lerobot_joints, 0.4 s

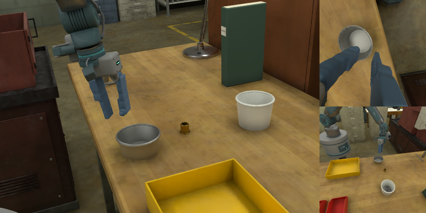R joints -19 49 91 -14 40 21, 617 163 108, 6 -14 -99, -15 98 -15, 31. Torso joints 322. Camera -52 -330 491, 80 42 -42, 43 -90 -7
{"j1.pos": -19.0, "j2.pos": 48.6, "j3.pos": 91.5, "j4.pos": -13.6, "j5.pos": 40.1, "j6.pos": 20.8, "grip.pos": 35, "t1.pos": 322.3}

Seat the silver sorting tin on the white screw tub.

{"j1.pos": -18.6, "j2.pos": 51.2, "j3.pos": 90.8, "j4.pos": -14.2, "j5.pos": 38.2, "j6.pos": 21.2, "grip.pos": 35, "t1.pos": 322.3}
